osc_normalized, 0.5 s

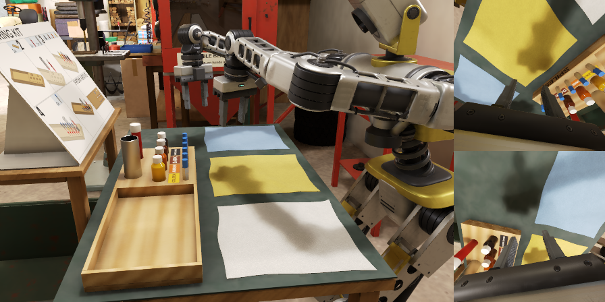R 465 -351 157, -2 9 -100, -95 -30 0, 51. L 403 -158 156, 5 -16 -99, 95 31 0, 50. Base. Camera 676 767 453, -25 -89 -37, -96 27 -1

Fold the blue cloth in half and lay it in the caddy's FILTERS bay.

[-0.002, 0.002, -0.002, 0.000, 0.000, 0.000, 0.08, -0.003, 0.002, -0.001, 0.000, 0.000, 0.000, 0.09, 0.070, -0.011, -0.468]
